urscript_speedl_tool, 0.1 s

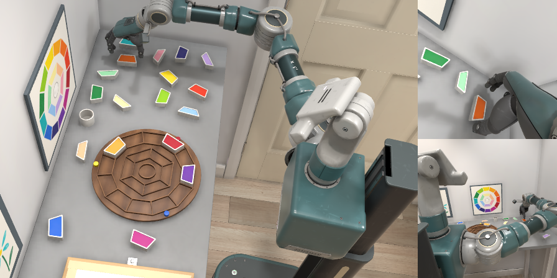R -133 1111 1143, 2 100 6, -98 1 21, 76, tips 15 1 125, 24 92 126, 7 92 126, -10 40 66, -21 39 59. Base. Camera 1181, 9 80 59, 99 -11 0

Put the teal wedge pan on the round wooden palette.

speedl(in_tool([-0.226, 0.044, 0.067, -0.01, -0.04, -0.27]), a=5)
rq_move(53)
set_thumb([0.000, 0.000, 0.000])
set_index([0.000, 0.000, 0.000])
set_middle([0.000, 0.000, 0.000])
set_ring([0.000, 0.000, 0.000])
set_little([0.000, 0.000, 0.000])
set_base([0.000, 0.000, 0.00])
